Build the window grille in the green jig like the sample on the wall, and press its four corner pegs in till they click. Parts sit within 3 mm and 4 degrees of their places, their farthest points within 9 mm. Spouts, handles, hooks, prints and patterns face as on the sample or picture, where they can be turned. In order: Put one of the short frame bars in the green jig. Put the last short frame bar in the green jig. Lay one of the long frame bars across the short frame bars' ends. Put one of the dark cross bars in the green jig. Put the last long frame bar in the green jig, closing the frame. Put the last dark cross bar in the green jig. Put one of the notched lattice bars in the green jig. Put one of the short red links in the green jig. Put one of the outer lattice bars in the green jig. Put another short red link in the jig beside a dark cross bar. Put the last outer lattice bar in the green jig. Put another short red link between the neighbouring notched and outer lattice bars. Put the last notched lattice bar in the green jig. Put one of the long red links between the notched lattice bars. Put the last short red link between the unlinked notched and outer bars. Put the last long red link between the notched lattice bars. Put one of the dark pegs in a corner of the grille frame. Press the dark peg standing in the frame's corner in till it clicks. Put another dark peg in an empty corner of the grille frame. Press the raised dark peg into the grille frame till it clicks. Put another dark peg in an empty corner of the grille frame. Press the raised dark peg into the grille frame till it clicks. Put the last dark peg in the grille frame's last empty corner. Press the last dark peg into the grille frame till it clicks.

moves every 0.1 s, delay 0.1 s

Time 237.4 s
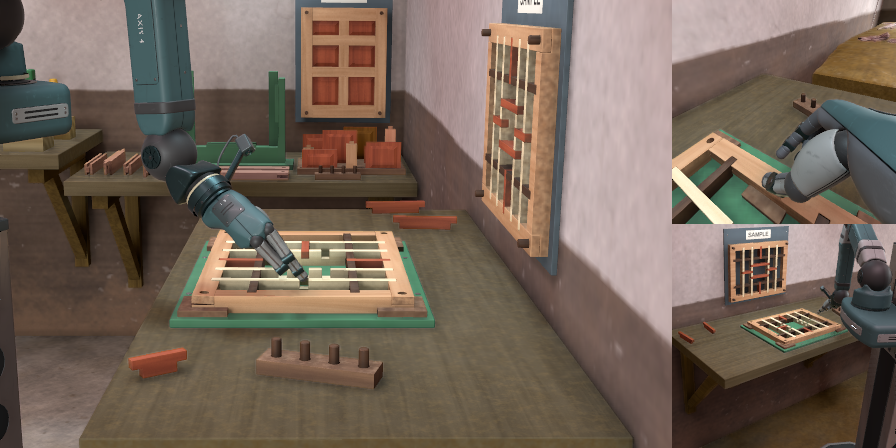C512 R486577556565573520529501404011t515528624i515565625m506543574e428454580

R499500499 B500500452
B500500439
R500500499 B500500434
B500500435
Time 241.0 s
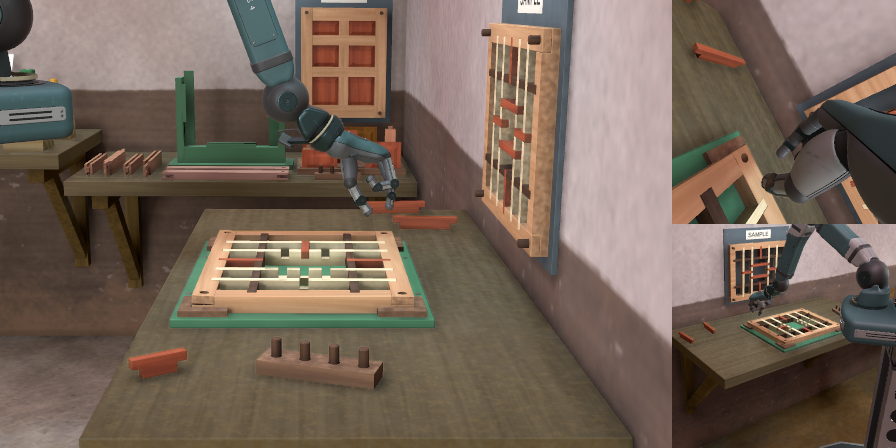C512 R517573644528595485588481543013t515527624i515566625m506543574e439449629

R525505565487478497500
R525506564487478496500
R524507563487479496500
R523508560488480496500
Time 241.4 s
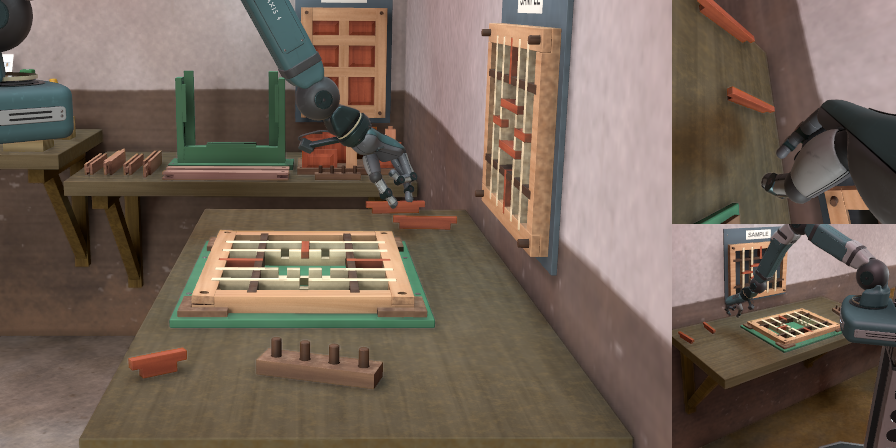C512 R528575670538590477569489572013t515527624i515566625m506543574e441459641

R519510551490483496500
R514511540492487497500
R509511525495492498500
R504509514498496498500
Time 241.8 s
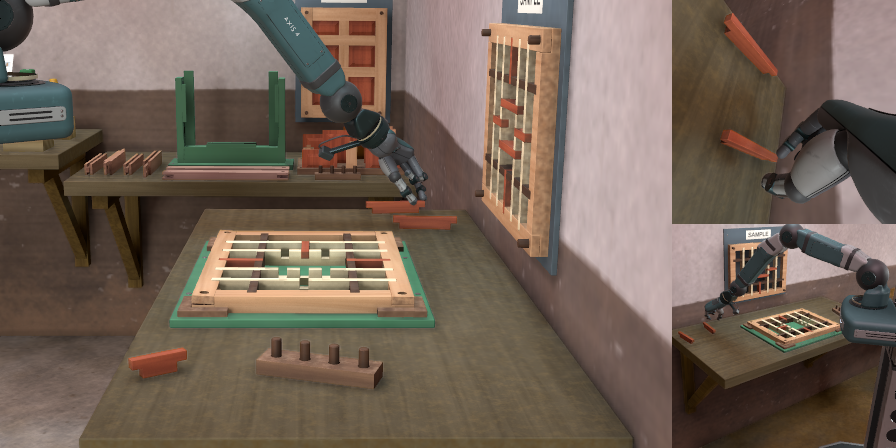C512 R536579690548584474549499587013t515527624i515566625m506543574e443471651

R501505506
hold
hold
R500500500
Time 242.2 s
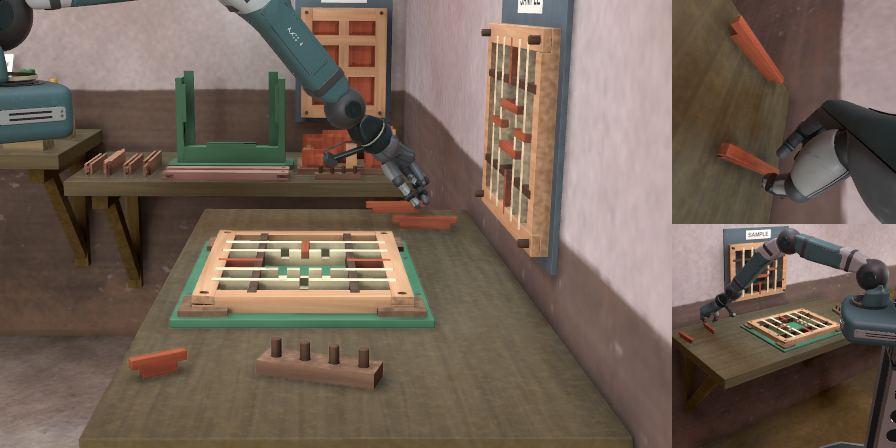C512 R538581694550583474546500589013t515527624i515566625m506543574e443475652

hold
hold
hold
R501500500
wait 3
R503509500
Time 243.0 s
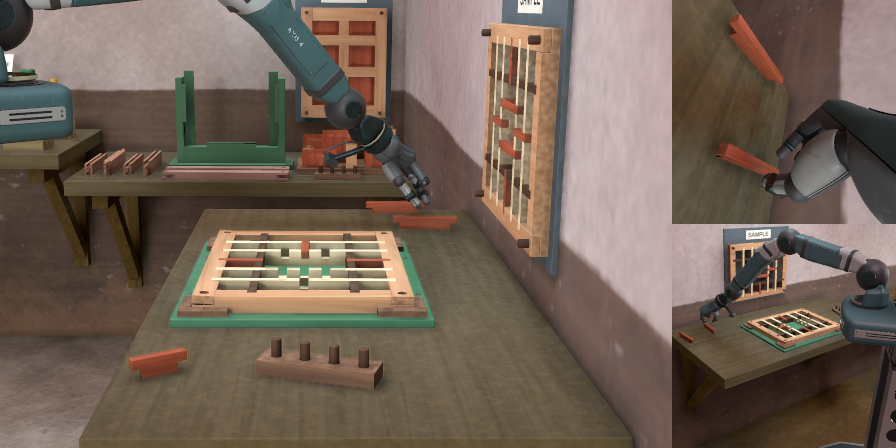C512 R538581694550583474546500589013t515527624i515566625m506543574e443476652

R506517500
R506520500
R503516500t500505500i500495500
R501510500500500500500
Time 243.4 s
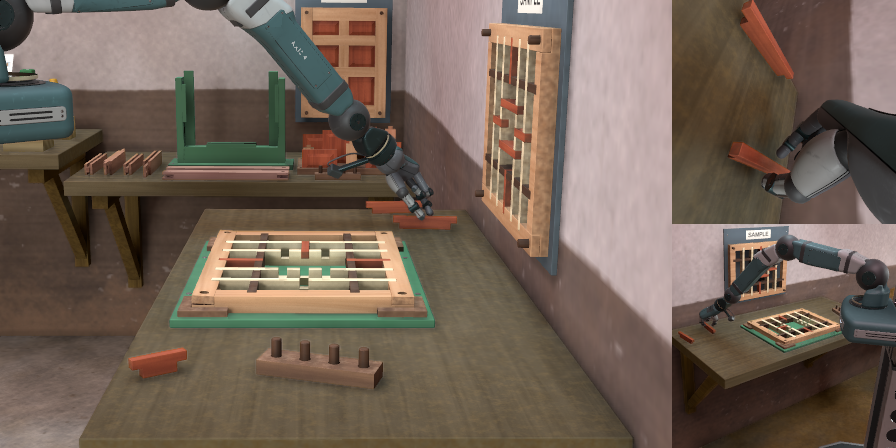C512 R540588694550583474546500589013t515527624i515566625m506543574e444482653

R500505500i500495500
R500502500t500504500i501495500
R500502500t500504500i501495500
Rt500501500i501495500
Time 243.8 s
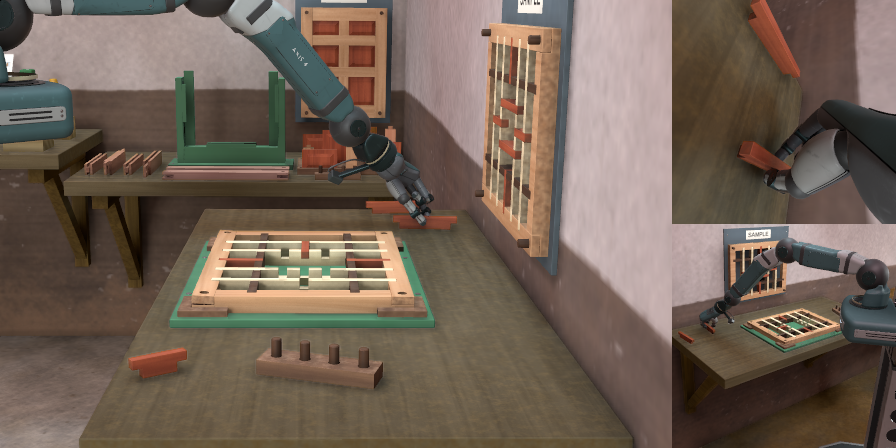C512 R540590694550583474546500589005t515532624i516560626m506543574e445484653

R500501500t500503499i500496499
Rt501508497i501492496m500500497
R500500499t502514496i502488495
R500496500i502490496m500500497
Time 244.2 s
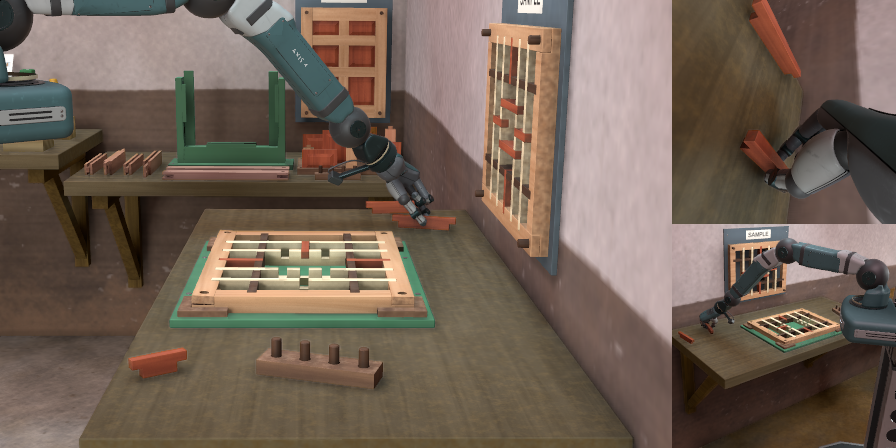C512 R540590694550583474546500589001t515534624i516557625m506543573e445485653

R500491500m500500497
R497485500i501490497m500500497
R494480499m500500497
R491475500m500500497
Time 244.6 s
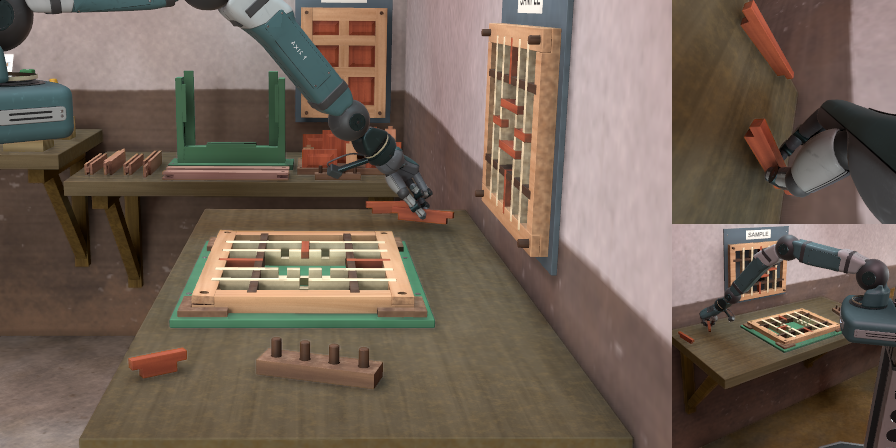C512 R539586694550583474546500589000t515535624i516557625m506544569e444482653

R489474499
R490479496500500501500i502489496m500500497
R492487490501502502500
R488489478502505503500m500500497
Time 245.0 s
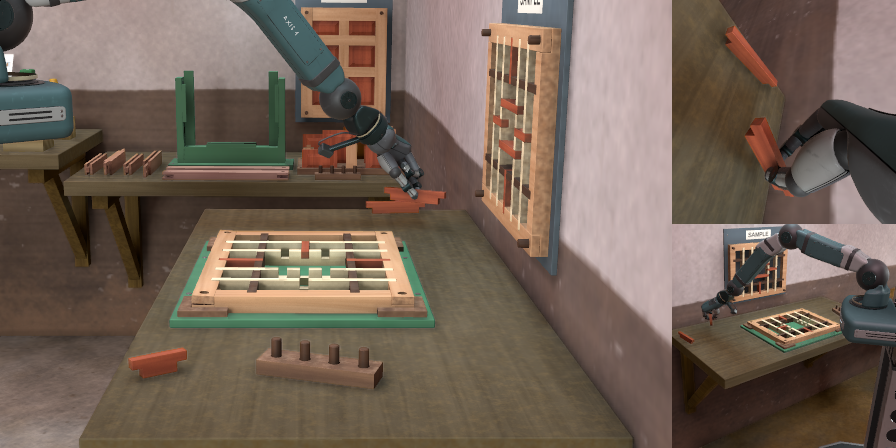C512 R535577693549583474546500589000t515535624i516557625m506544566e442470652

R481487466504509504500
R474486453505512506500
R469488445506515507500m500501499
R467489440507517507500
